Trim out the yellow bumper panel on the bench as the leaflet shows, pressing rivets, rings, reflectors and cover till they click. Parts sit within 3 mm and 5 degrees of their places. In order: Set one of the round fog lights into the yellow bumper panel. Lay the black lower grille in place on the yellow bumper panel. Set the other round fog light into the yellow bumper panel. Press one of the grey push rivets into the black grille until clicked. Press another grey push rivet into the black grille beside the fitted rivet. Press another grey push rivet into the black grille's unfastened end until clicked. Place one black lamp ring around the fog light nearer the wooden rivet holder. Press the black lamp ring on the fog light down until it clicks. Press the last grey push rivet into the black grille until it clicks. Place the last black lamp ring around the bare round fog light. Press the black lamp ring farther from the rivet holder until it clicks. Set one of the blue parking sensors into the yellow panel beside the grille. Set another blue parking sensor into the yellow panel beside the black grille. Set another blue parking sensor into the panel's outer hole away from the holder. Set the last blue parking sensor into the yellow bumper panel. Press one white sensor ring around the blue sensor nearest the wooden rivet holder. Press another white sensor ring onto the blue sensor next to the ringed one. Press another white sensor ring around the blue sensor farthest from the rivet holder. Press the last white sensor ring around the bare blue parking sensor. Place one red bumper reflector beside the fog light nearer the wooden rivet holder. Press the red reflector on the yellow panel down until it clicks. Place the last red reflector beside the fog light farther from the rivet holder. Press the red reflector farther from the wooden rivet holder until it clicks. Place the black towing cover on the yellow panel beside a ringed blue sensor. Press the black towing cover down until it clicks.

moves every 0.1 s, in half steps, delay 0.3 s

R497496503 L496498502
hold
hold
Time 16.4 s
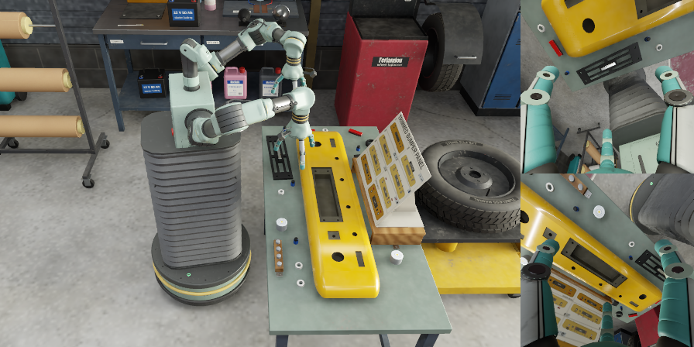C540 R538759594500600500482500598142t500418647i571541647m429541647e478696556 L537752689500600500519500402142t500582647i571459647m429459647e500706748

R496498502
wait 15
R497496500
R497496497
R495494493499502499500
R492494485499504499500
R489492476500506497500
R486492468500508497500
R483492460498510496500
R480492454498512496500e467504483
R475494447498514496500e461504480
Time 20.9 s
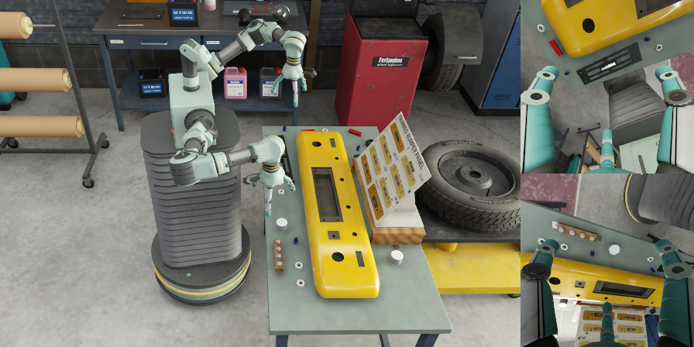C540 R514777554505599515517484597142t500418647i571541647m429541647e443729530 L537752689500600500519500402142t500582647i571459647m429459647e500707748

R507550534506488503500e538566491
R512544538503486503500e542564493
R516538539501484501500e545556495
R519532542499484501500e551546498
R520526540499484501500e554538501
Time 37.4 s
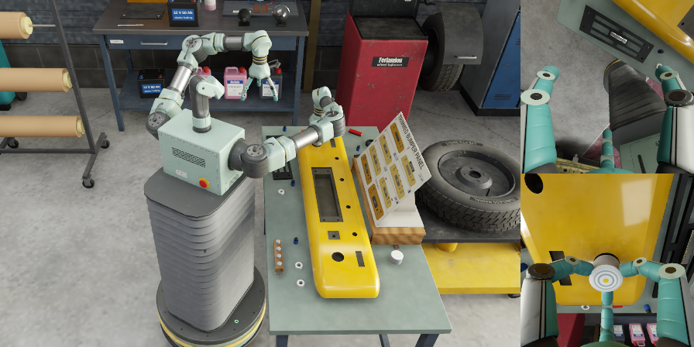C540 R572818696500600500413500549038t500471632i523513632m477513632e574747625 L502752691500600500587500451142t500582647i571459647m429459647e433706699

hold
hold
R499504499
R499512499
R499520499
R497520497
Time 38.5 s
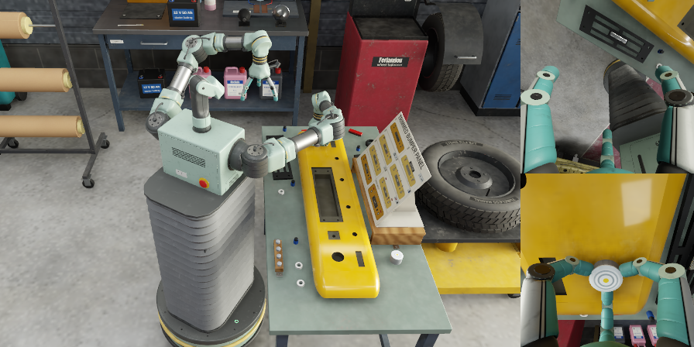C540 R572823696500600500413500549038t500471632i523513632m477513632e574751626 L502752691500600500587500451142t500582647i571459647m429459647e433706699

Rt500509495i488494494m512494494
R497492500t500499500i499500500m501500500
R497478500t500498500i501501500m499501500
R494458500t500497500i502501500m498501500
R484432496t500497501i503502500m497501500
R469416496t500495503i506504503m494503503
R447418492t500497503i506503503
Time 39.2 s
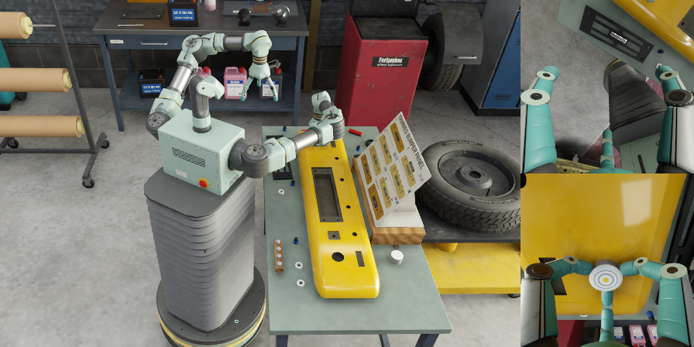C540 R572822696500600500413500549042t500469633i524514633m476514633e574751626 L502752691500600500587500451142t500582647i571459647m429459647e433706699

R430434493i504502503
R426460492
R435482494
R456494495t500501500
hold
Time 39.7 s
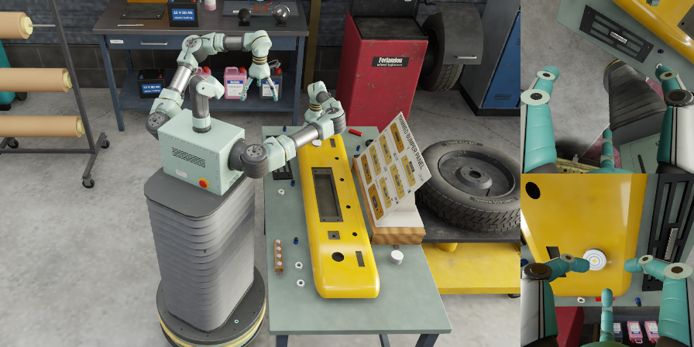C540 R564809695500600500413500549054t500464636i530518636m470517636e573743625 L502752691500600500587500451142t500582647i571459647m429459647e433706699

hold
hold
hold
R477492498500490500500t500502498i496498496m504498496
R453490495500478500500t500505497i496497496m504498497
R415496492500456500500t500504497i496497497m504498497
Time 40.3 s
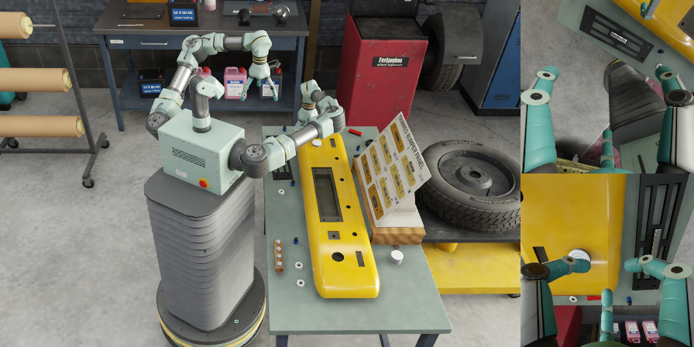C540 R558808694500600500413500549054t500466636i530518636m470517636e573742625 L502752691500600500587500451142t500582647i571459647m429459647e433706699

R385510489500440500500i496498499m503498499
R362542488500428500500
R355572486500424500500t500501500i498499500m502499500
R375600486500436500500t500502500
R405612489500450500500t500499501i497498499m503499499
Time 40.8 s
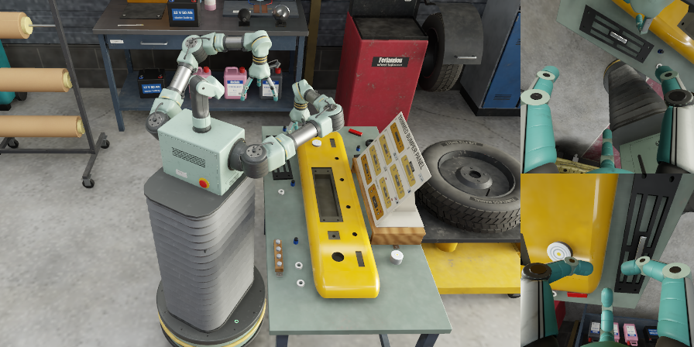C540 R546809693500600500404500529043t500470633i525515633m474515633e571741627 L502752691500600500587500451142t500582647i571459647m429459647e433706699

R442604493500470500500t500507497i490494495m510494495
R467584494t500501500i501500500m500500501
R486554495i503502501m498501501
R494528497501498501500
hold
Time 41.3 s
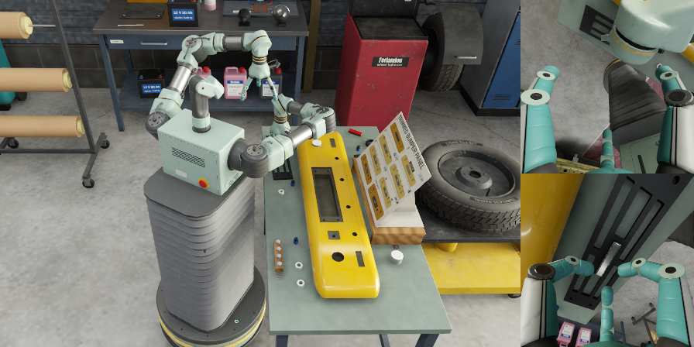C540 R526827691501600500400501493032t500473632i519511631m480512630e566750635 L502752691500600500587500451142t500582647i571459647m429459647e433706699

hold
R499498499500500500500
hold
hold
hold
hold
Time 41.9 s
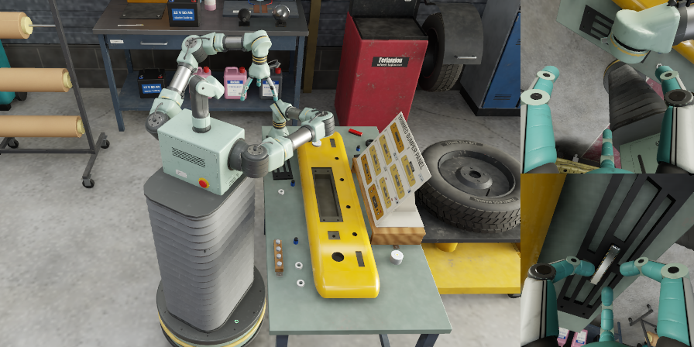C540 R525833691500600500400500491040t500472633i524514632m476514632e565755636 L502752691500600500587500451142t500582647i571459647m429459647e433706699

hold
hold
R499518499
R500538497
R500544497
R500536500
R500518500
R499508499
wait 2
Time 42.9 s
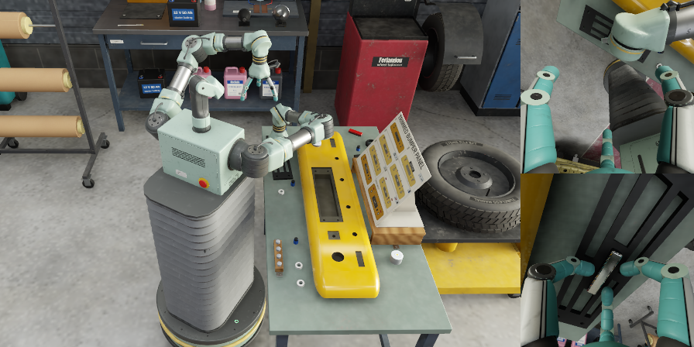C540 R525838691500600500400500491040t500472633i524514632m476514632e565759637 L502752691500600500587500451142t500582647i571459647m429459647e433706699

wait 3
R500500497
hold
hold
Rt500506500i496497500m504498500
hold
hold
Rt500503500i496498500m504498500
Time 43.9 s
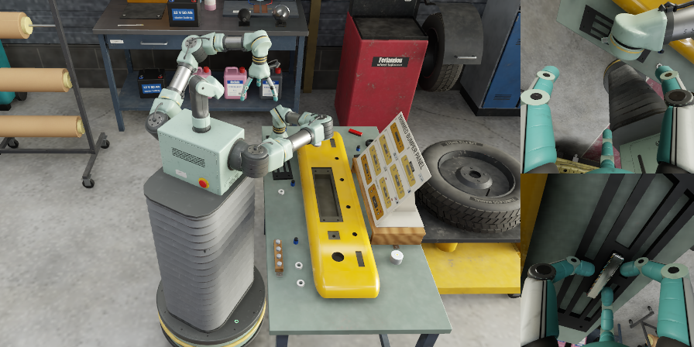C540 R526839691500600500400500491040t500472633i524514632m476514632e565760637 L502752691500600500587500451142t500582647i571459647m429459647e433706699

Rt500502500i496498500m504498500
Rt500502500
Rt500503500i496498500m504498500
Ri496498501m503498501
Rt500498500m503497500
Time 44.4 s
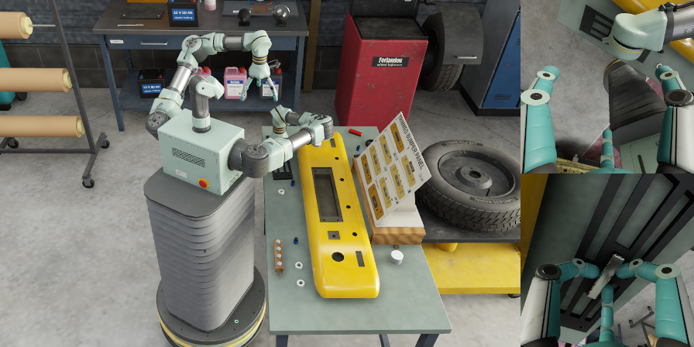C540 R526839691500600500400500491026t500479632i518511632m482511632e565760636 L502752691500600500587500451142t500582647i571459647m429459647e433706699

Ri501500500m504497500
Rm504497500
Rm504497500
Rm504497500
Rm504497500
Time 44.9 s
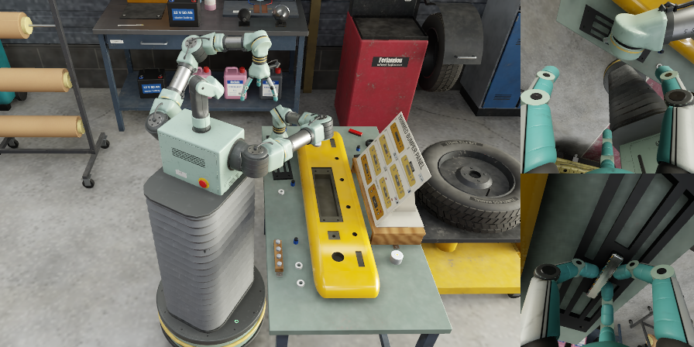C540 R526839691500600500400500491021t500478632i515509632m486508632e565760636 L502752691500600500587500451142t500582647i571459647m429459647e433706699

Rm504497500
Rm504497500
Rm504497500
Rm504497500
Rm505497500
hold
Rt500504499i498499499m502498498
Rt500508496i492496495m507495493
Rt500512494i487493492m511492489
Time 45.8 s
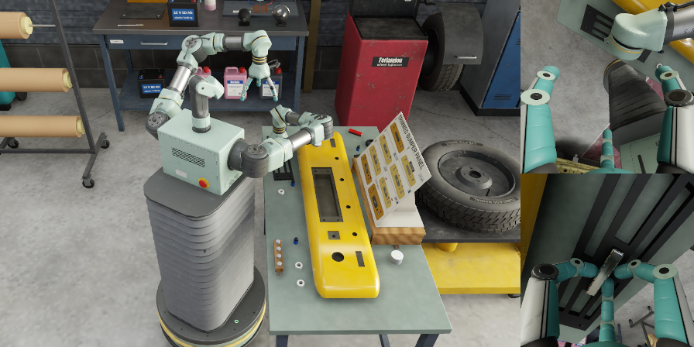C540 R526839691500600500400500491019t500476633i517510632m492505633e565760637 L502752691500600500587500451142t500582647i571459647m429459647e433706699

Rt500513493i488493491m512491488
Rt500512494i492494494m511489489
Ri492494495m511489490
hold
hold
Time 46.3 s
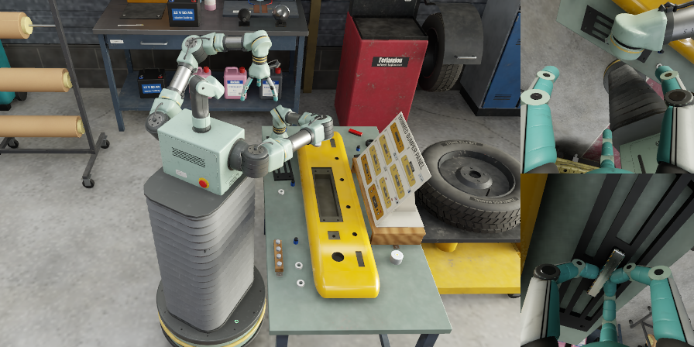C540 R526840691500600500400500491011t500479632i510507629m496507631e565760636 L502752691500600500587500451142t500582647i571459647m429459647e433706699

hold
R499494499
R499486499
R500468497
R501446493
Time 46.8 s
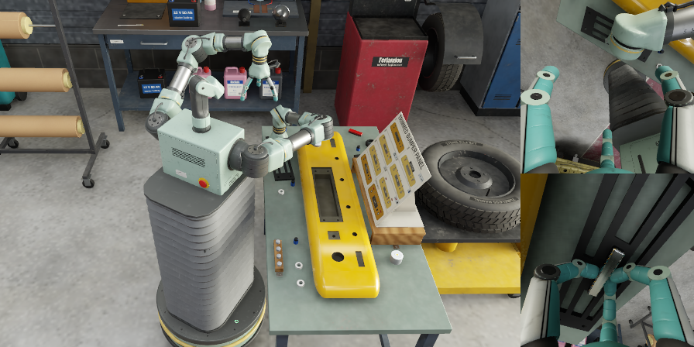C540 R526839691500600500400500491011t500479632i510507630m497507632e565760636 L502752691500600500587500451142t500582647i571459647m429459647e433706699

R512422475
R523402454i492494493m509488489e535430456
R542394422
R558396393500502500500
R571410370500504500500
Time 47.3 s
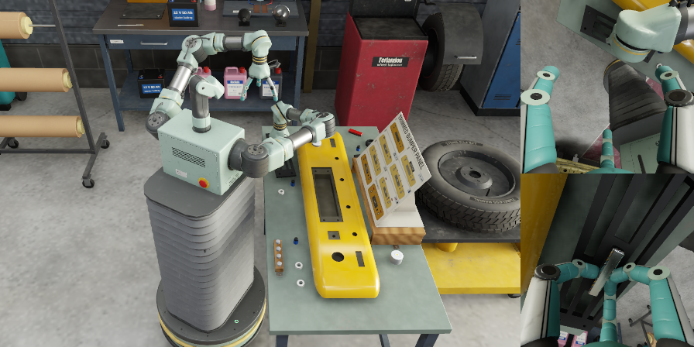C540 R527832690500600500400500491011t500479632i510507630m497507632e566756635 L502752691500600500587500451142t500582647i571459647m429459647e433706699

R579426355
R583442348499504501500
R585452345497504500500
R585462342497504500500
R585468342499504499500
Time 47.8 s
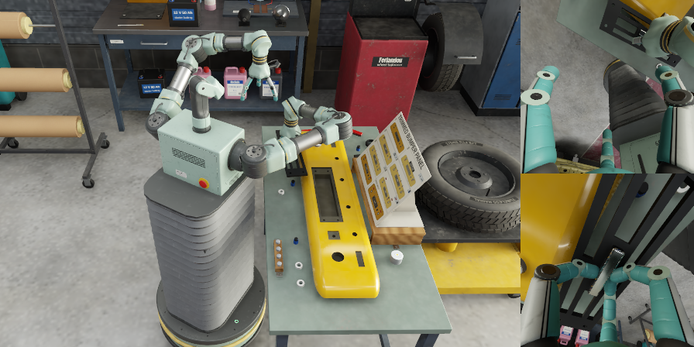C540 R539815669500600501400500493011t500479632i510507630m497507632e579743616 L502752691500600500587500451142t500582647i571459647m429459647e433706699

R584474341499504499500
R584480341
R585486339499504499500
R584492344m509487489
R576506358499504501500
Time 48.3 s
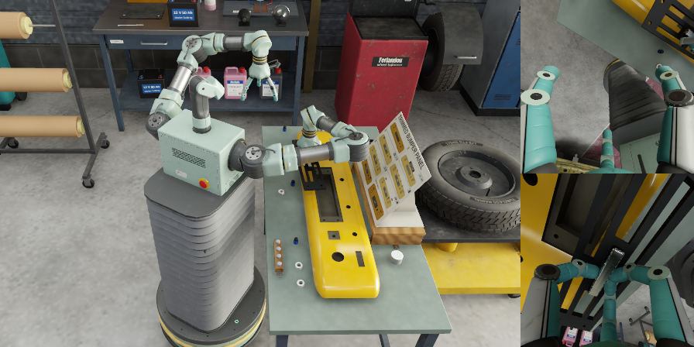C540 R556808639500600501400500495011t500479632i510507630m497507632e588741581 L502752691500600500587500451142t500582647i571459647m429459647e433706699

R562518383
R540536420
R521544457
R508536483
hold
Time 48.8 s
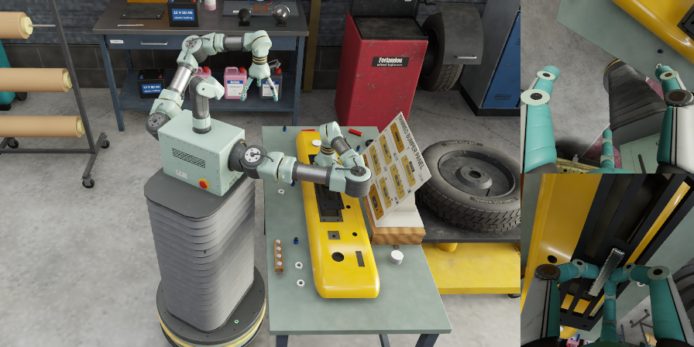C540 R571809612499600501400499497011t500479632i510507630m497507632e585750545 L502752690500600500587500451142t500582647i571459647m429459647e433707699

R499506499
hold
hold
hold
Rt500512493m508486489
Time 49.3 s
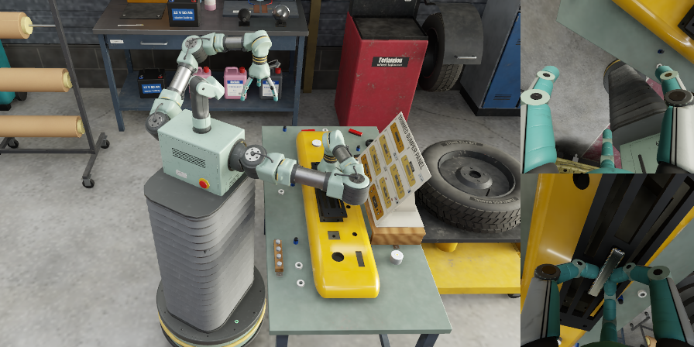C540 R573815609499600500400499497011t500479632i510507630m497507632e582754539 L502752691500600500587500451142t500582647i571459647m429459647e433707699

hold
hold
hold
R497496500
R496494502
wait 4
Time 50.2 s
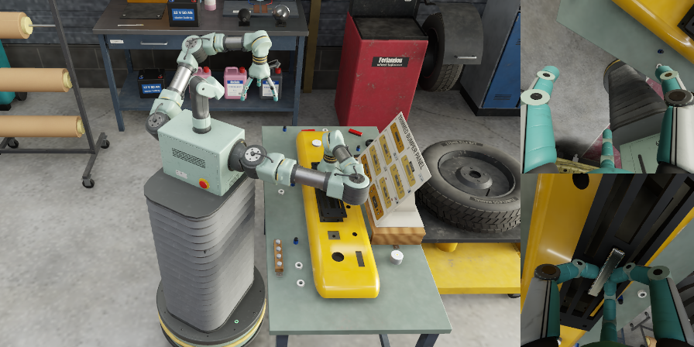C540 R573815609499600500400499497011t500479632i510507630m497507632e582754539 L502752691500600500587500451142t500582647i571459647m429459647e433707699

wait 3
R500516500501508490500t500518488i485490486m515481480
R500536500499512483500t500525481i477486475m522478467
R500544500499512483500i477485474m523478466
R499538501t500527479i476485472m524477465
R497524506503504494500
R496512507
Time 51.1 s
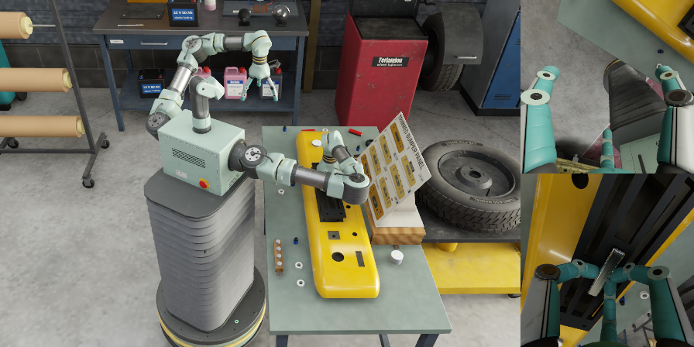C540 R573817609503600500400503500010t500479632i510507630m497507632e583754540 L502752691500600500587500451142t500582647i571459647m429459647e433707699

R495502506
R492500503503500500500
R490500499502500504500
R490500499502500507500
R494500497500500511500
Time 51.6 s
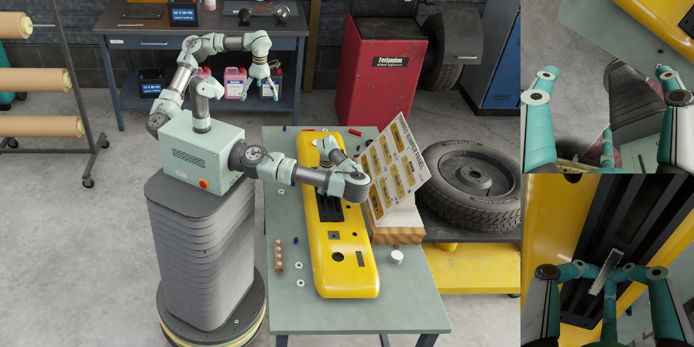C540 R573822610508600500400508504010t500480633i509507631m498507632e584754542 L502752691500600500587500451142t500582647i571459647m429459647e433707699

R497502497501500517500
R500504497
R501506499t500527478m523477466
hold
hold
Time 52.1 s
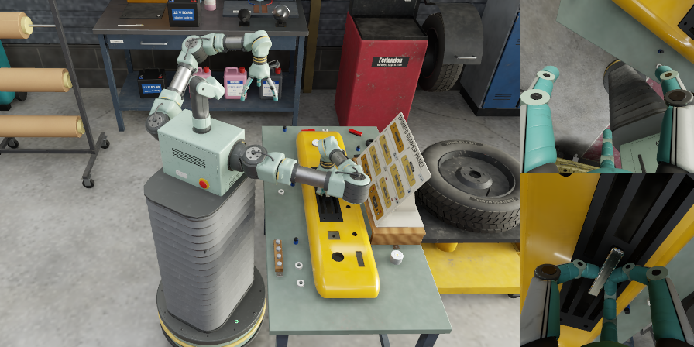C540 R572823610503600501400503504010t500480633i509507631m498507632e583754541 L502752691500600500587500451142t500582647i571459647m429459647e433707699

hold
hold
Rt500522485i480487479m521481474
R499498499t500508495i492495494m508492493
Rt500499500i501500500m499500500
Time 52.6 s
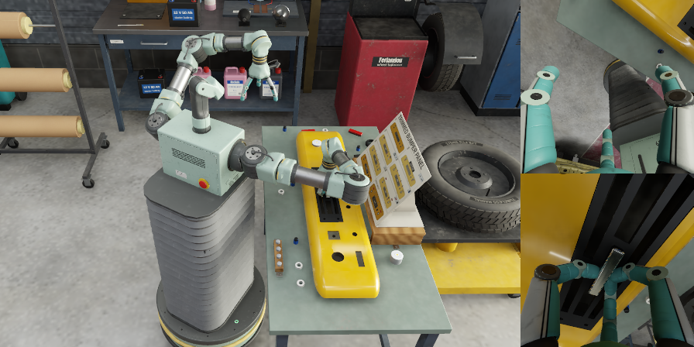C540 R573824610499600501400499504010t500480633i509507631m498507632e583755541 L502752691500600500587500451142t500582647i571459647m429459647e433707699

Rt500498500i502501500m498501500
Rt500496500i503502500m497502500
Rt500496500i504502500m496502500
Rt500489501i511505501m480508500
R499494499t500484504i517509505m474510503
R497478497t500475512i519510510m474511509
R497458494t500477513i515508509m483507509
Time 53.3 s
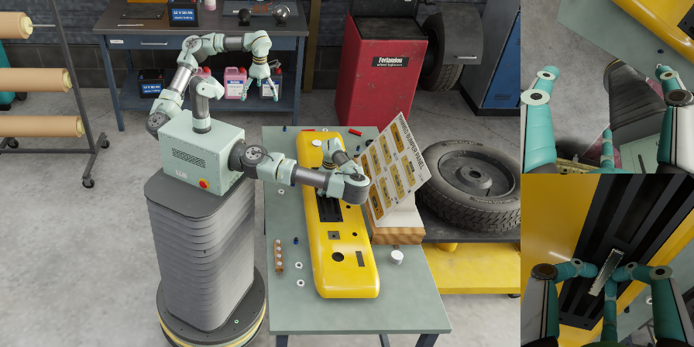C540 R573824610499600501400499504018t500476632i513509631m495509632e583755540 L502752691500600500587500451142t500582647i571459647m429459647e433707699

R494440471500498500500t500483510i511505507m492503506
R495428441t500493504i504502502
R507422403500496500500t500507499
R527426376500494500500t500509497e433556390
R552438358499492499500t500509496
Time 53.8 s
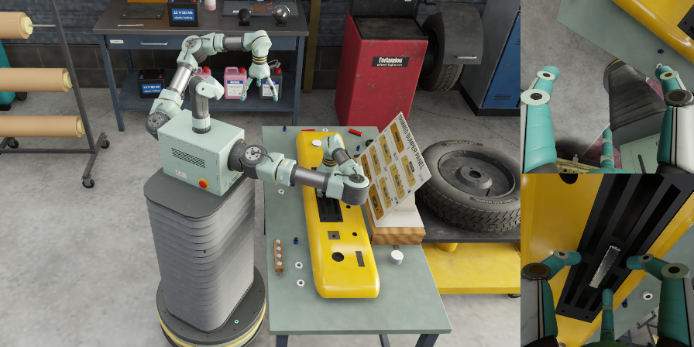C540 R573818609499600501400499503071t500449645i534520642m466520641e582755539 L502752691500600500587500451142t500582647i571459647m429459647e433707699

R569452351499492501500
R583464351497490500500
R593470352497490500500
R599474354497490497500e438488435
R603478355497490497500e448478447
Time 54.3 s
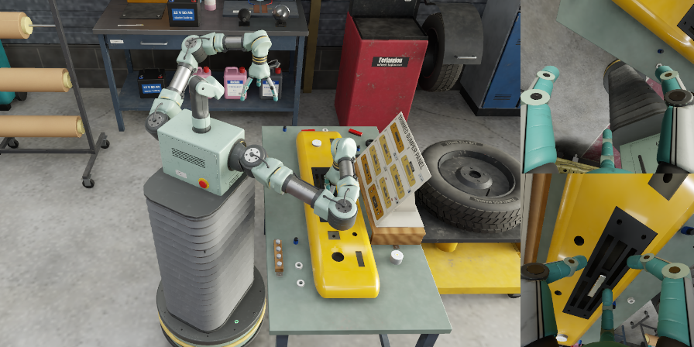C540 R581806585499600502400499499064t500460642i535520642m466520641e570763519 L502752690500600500587500451142t500582647i571459647m429459647e433706700

R609482358497490497500e462474462
R614486361497490497500e481468480
R619488365497490497500e497466494
R623492372497490497500e513470509
R631496381498492496500e531472526
